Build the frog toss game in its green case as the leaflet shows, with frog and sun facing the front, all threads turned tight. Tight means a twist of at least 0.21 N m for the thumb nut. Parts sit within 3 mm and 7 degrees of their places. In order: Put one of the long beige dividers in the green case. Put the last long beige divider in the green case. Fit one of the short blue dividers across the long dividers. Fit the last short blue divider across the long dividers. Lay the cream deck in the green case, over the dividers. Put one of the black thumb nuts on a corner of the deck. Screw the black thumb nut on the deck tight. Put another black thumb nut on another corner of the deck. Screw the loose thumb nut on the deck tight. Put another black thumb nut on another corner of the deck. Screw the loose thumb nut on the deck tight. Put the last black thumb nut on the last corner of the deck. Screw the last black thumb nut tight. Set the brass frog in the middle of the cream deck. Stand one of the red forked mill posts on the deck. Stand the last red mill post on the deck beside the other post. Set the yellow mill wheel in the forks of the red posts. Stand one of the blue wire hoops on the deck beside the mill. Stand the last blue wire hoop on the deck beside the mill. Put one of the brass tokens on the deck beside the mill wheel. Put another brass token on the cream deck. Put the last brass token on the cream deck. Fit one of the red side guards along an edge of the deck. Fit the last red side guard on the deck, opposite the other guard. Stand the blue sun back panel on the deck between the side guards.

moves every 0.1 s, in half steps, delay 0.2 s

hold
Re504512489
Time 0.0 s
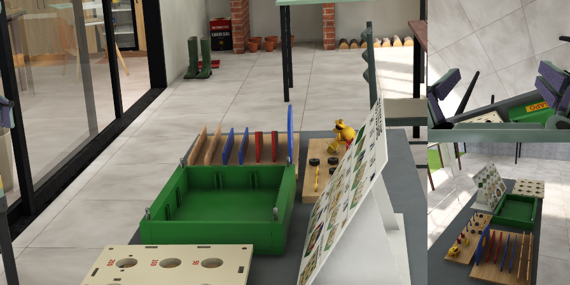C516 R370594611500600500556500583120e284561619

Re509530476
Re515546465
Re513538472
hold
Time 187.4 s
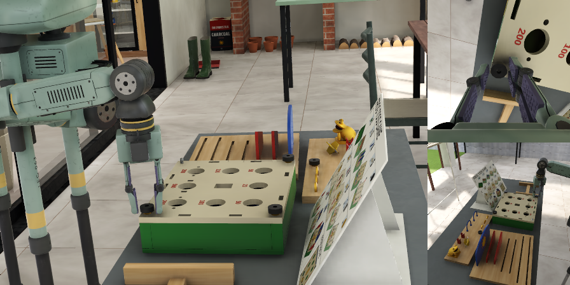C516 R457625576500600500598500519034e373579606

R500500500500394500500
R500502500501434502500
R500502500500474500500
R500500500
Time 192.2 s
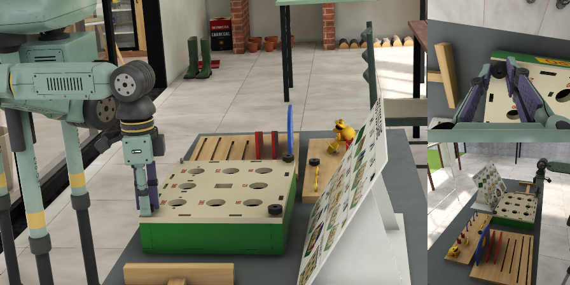C516 R457625576500600500504500600025e373566610

R500502500
R500502500500474500500
R500500500500432500500
R500500500500402500500
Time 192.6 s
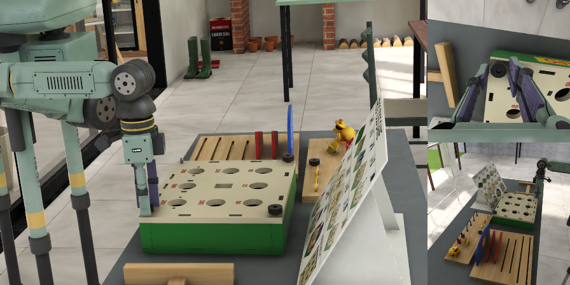C516 R457624576500600500503500600034e373566611

R500500500500390500500
R500500500498390501500e499538487
R500500500498386501500
R500502500500390500500
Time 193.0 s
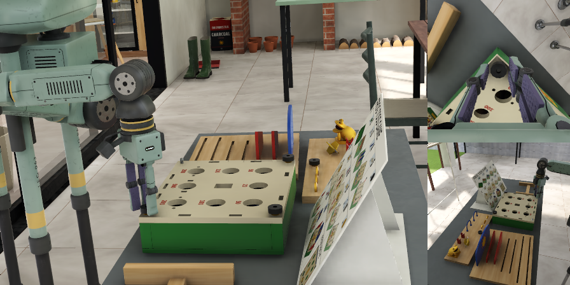C516 R457624576500600500438500578034e373571609

R500500500500392500500
R500500500500390500500e502514495
R500500500498388501500e502498499
R500500500498390501500
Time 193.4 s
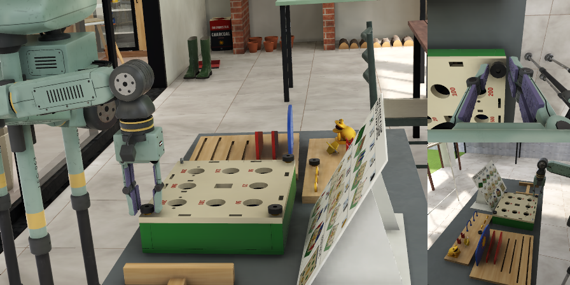C516 R457624576500600500402500519034e373578606

R500500500500388500500e503510497
R500500500501390502500e501492502
R500500500498390501500
R500500500500390500500e499506498
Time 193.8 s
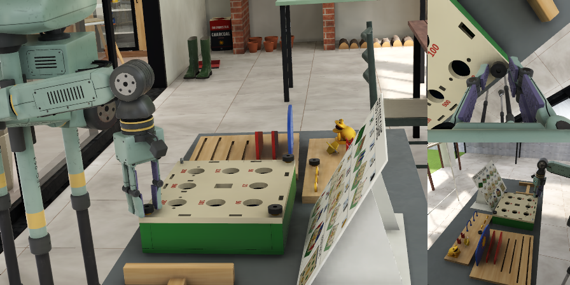C516 R457625576500600500425500434034e373580606

R500502500500390500500e499494503
R500500500500390500500
R498498501500390500500e501508497
R500500500500388500500e501492502
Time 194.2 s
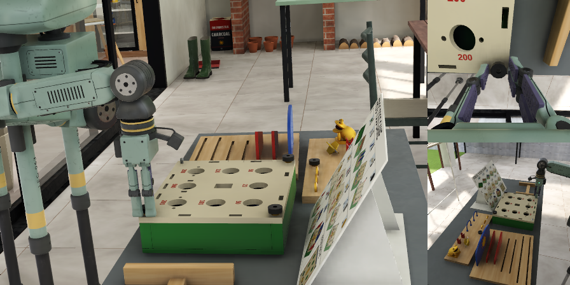C516 R457625576500600500485500401034e373579606

R500500500498388501500
R500500500498388501500
R502500499500388500500e500498500
R500500500500388500500e500484504
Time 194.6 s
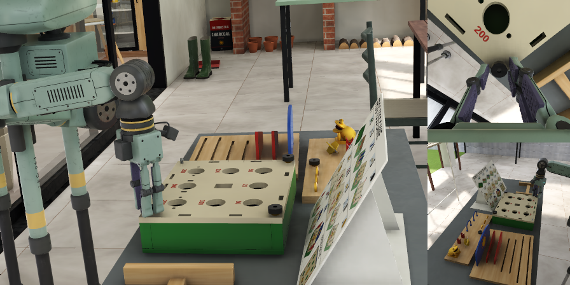C516 R457624576500600500568500427034e373578606

R498498501500390500500
R500500500500388500500e500500500
R502500499500388500500e503492501
R500500500498414501500
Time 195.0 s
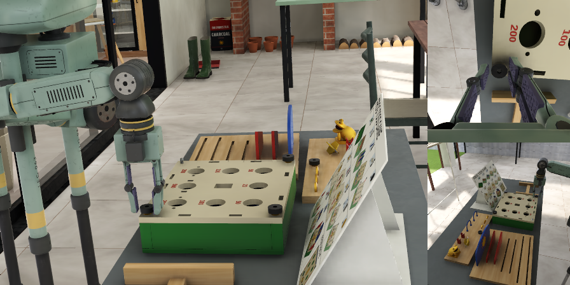C516 R457624576500600500599500489034e373579606

R500502500500458500500
hold
R500500500500500500500
R500498500500500500466
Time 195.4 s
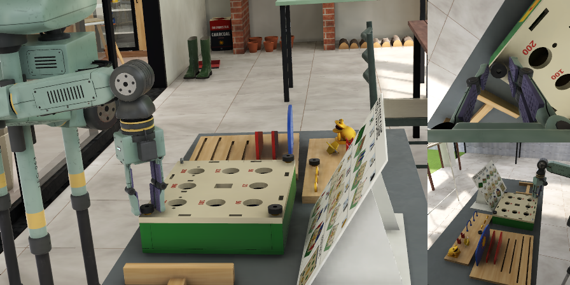C516 R457625576500600500588500547034e373579606

hold
hold
hold
hold
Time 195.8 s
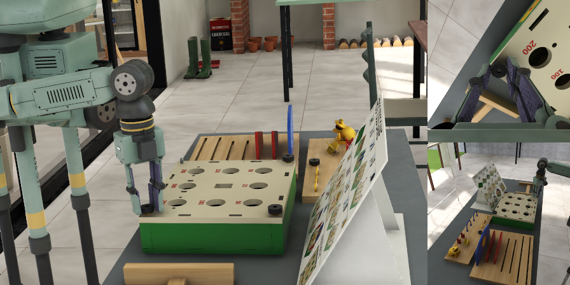C516 R457624576500600500588500547026e373579606

hold
hold
hold
R500500500500524500500
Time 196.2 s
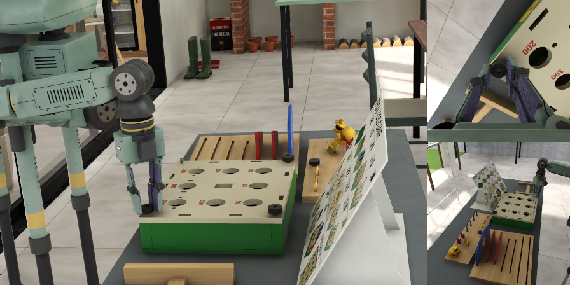C516 R457624576500600500588500547025e373579606

R500500500500566500500
R500500500500598500500
R500500500500608500500
R500500500500612500500
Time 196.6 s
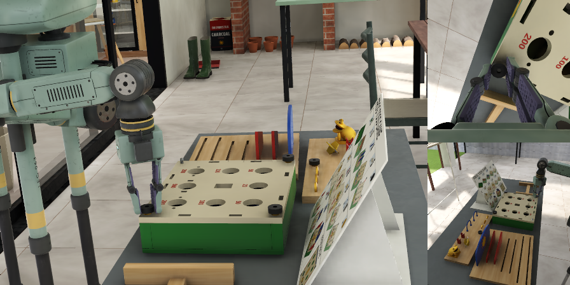C516 R457624576500600500596500527025e373578607

R500500500500610500500
R500500500500610500500
R500500500500608500500
R500500500500612500500e501492502
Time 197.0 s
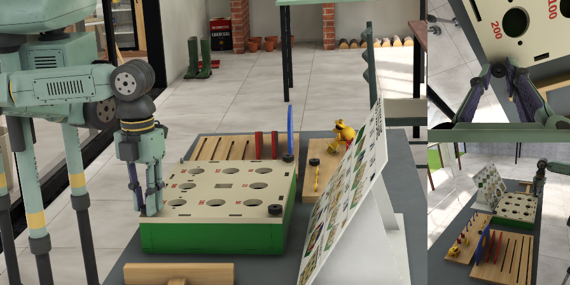C516 R457624576500600500582500442025e373571609

R500500500500612500500
R500500500502610499500e499506498
R500500500502610499500e498502501
R500500500500610500500e498502501
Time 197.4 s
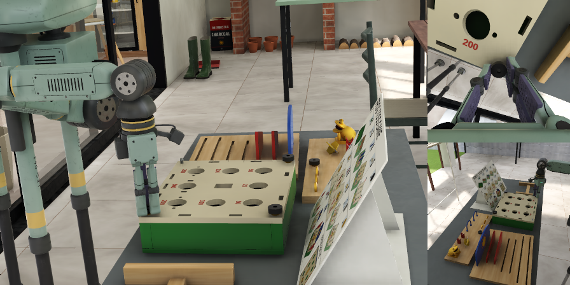C516 R457624576500600500515500401025e373568610

R500500500500610500500e500500500
R500500500500612500500e500498500
R500500500500612500500e498510496
R498500501500610500500
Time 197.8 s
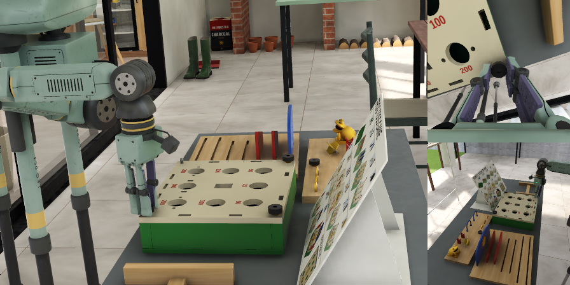C516 R457625576500600500440500420025e373568610

R498500501500610500500e499506498
R498500501500612500500e498500501
R498500501500612500500e500490504
R498500501500612500500e498502501
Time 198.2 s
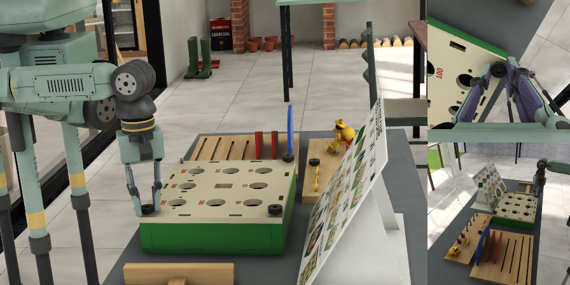C516 R457625576500600500401500487025e373569609

R498500501502610499500
R498500501502588499500
R499500503500544500500
R501500502500514500500
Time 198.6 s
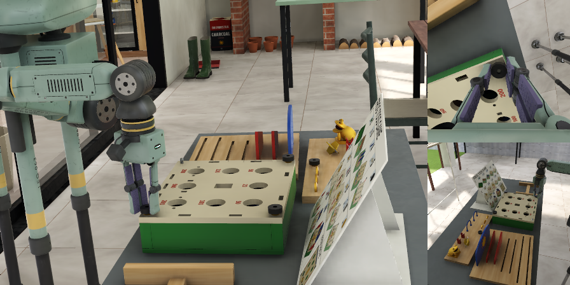C516 R457625576500600500420500560025e373568610

hold
hold
R501500502500504500513
hold
hold
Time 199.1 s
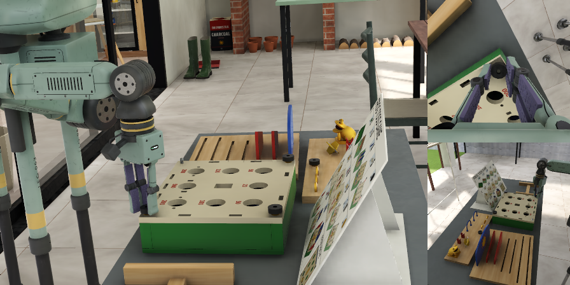C516 R457625576500600500427500568025e373566610

hold
hold
hold
hold
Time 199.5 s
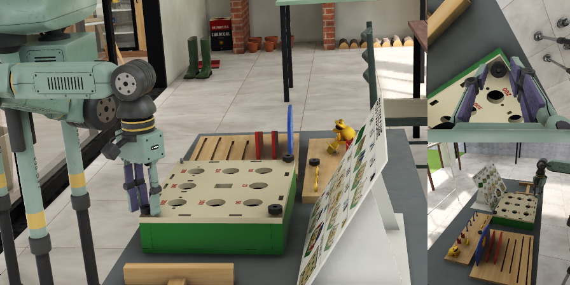C516 R457625576500600500428500569038e374566611

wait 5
R500482500500496500500e499504498
R503464503500490500504e502508495
R516460515500480500500e509506491
R530466532500470500500
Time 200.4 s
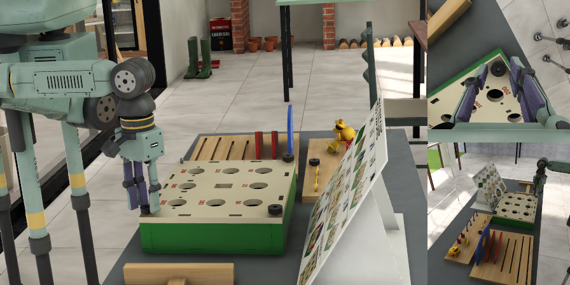C516 R457622576500600500427500568038e374566610

R550478552500464500500
R563490566500462500500
R570498571500462500500
R570500571500462500500
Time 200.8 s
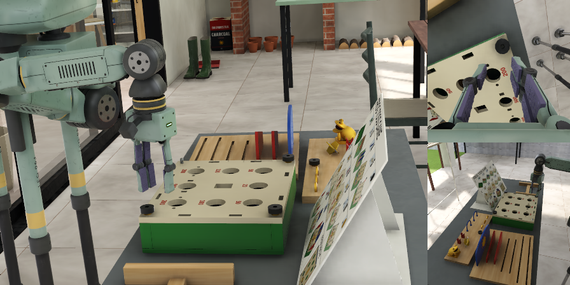C516 R465616584500600500414500551042e377566608

R567502570502462499500
R567504568502462499500
R567504570500462500500
R567502568500462500500
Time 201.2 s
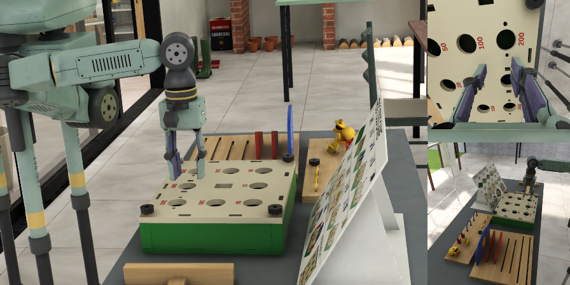C516 R479616599500600500403500525042e388565604

R567502568502462499500
R567502568502462499500
R567502570500462500500
R567502570500462500500
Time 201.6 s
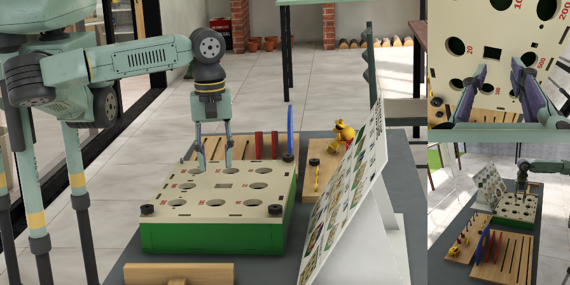C516 R493617613500600500400500497042e403565601

R567502568502462499500e582510497
R567502568501462497500
R566502567499462498500
R567502570499462498500
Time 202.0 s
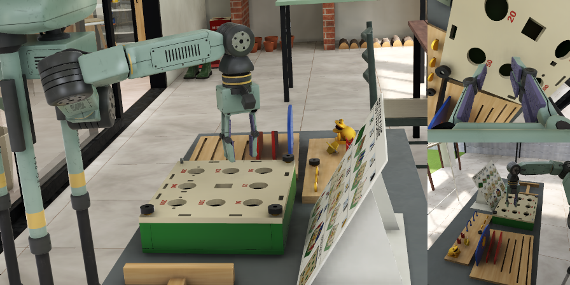C516 R508617628499600500405499469042e420565600

R567502568500462500500
R567502570502462499500
R567502568502462499500
R567504568499462498500
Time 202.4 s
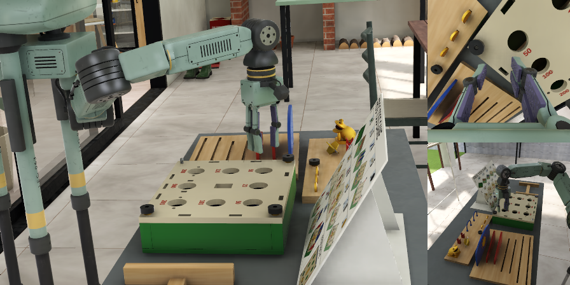C516 R522618643499600500417499444042e439566603

R570504571499464498500
R573506577501464497500
R568512572502464499500
R564520567500462500500
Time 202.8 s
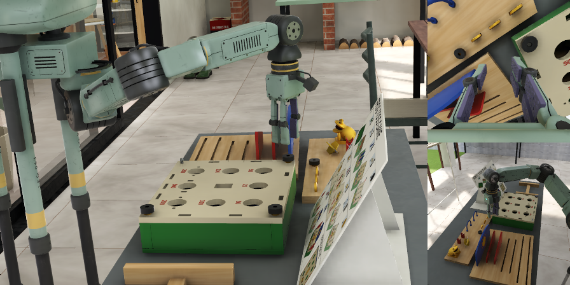C516 R536618658499600500436499423042e458567611

R554528555499462498500
R542534543501462497500
R527540525501464497500
R516546515499464498500
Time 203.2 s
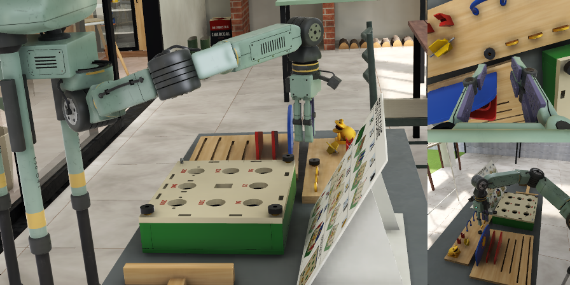C516 R549623671499600500459499409042e473571621

R508546507499472498500
R501542502500484500500
R499528498500492500500
hold
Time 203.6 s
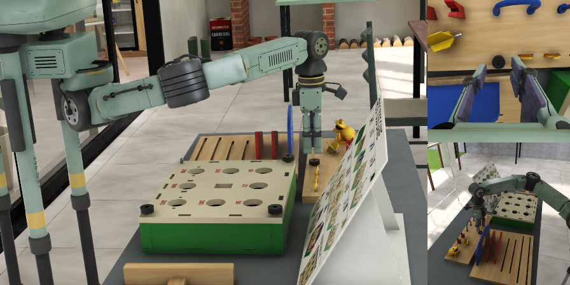C516 R552632674500600500481500402042e478576623

hold
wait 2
R500514500
R501526502
R501530502
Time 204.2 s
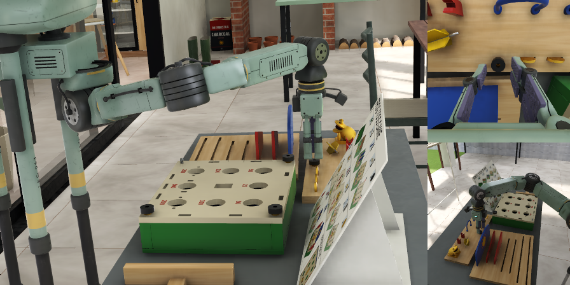C516 R552635674500600500483500401042e478578623

R500522500
R500512500502498499500
hold
R500500500500500500500
